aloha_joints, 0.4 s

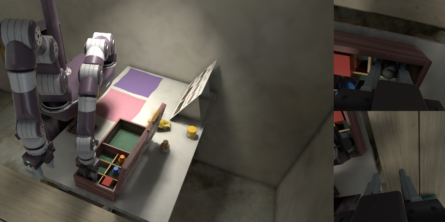R joints 63 11 25 125 -1 19 -63, 185 -436 244, 0 -1 -100, 1 -100 1, 42. L joints -67 73 16 50 -1 41 -22, 262 -290 58, 1 -1 -100, -100 0 -1, 34. Torso joints 823. Base. Camera 718 -823 1060, -20 73 -66, 93 35 11
[-1.176, 1.269, 0.282, 0.867, -0.014, 0.711, -0.382, 0.36, 1.099, 0.188, 0.437, 2.175, -0.012, 0.335, -1.094, 0.45, 0.823, 0.000, 0.000, 0.000]

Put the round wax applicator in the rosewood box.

[-1.172, 1.263, 0.287, 0.875, -0.001, 0.705, -0.395, 0.51, 1.098, 0.184, 0.436, 2.178, -0.013, 0.335, -1.091, 0.45, 0.823, 0.000, 0.000, 0.000]
